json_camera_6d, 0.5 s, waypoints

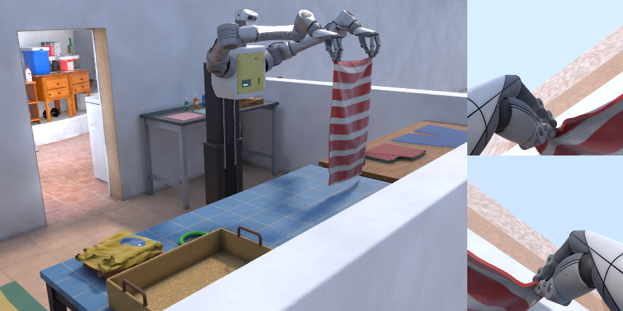R 447 -420 1989, 24 97 6, 67 -12 -73, 0, tips 17 42 135, 26 53 135, 7 55 136, -11 51 131. L 659 -484 2193, 24 97 6, -66 12 74, 0, tips 17 -44 134, 25 -55 136, 3 -55 135, -11 -51 131. Base. Camera 810, -3 -96 -28
{"right": {"position": [0.447, -0.420, 1.989], "rotation": [0.703, -0.216, 0.678, 0.669, -0.123, -0.733], "gripper": 0.000, "thumb": [0.017, 0.042, 0.135], "index": [0.026, 0.053, 0.135], "middle": [0.007, 0.055, 0.136], "ring": [-0.011, 0.051, 0.131]}, "left": {"position": [0.659, -0.484, 2.193], "rotation": [-0.707, 0.217, -0.673, -0.665, 0.120, 0.737], "gripper": 0.000, "thumb": [0.017, -0.044, 0.134], "index": [0.025, -0.055, 0.136], "middle": [0.003, -0.055, 0.135], "ring": [-0.011, -0.051, 0.131]}, "base": [0.000, 0.000, 0.000]}

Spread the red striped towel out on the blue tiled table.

{"right": {"position": [0.443, -0.425, 1.984], "rotation": [0.708, -0.211, 0.674, 0.706, 0.174, -0.687], "gripper": 0.000, "thumb": [0.022, 0.081, 0.115], "index": [0.018, 0.031, 0.124], "middle": [0.006, 0.042, 0.129], "ring": [-0.011, 0.051, 0.131]}, "left": {"position": [0.663, -0.492, 2.195], "rotation": [-0.705, 0.221, -0.674, -0.709, -0.177, 0.683], "gripper": 0.000, "thumb": [0.022, -0.081, 0.115], "index": [0.019, -0.031, 0.124], "middle": [0.005, -0.043, 0.129], "ring": [-0.011, -0.052, 0.131]}, "base": [0.000, 0.000, 0.000]}
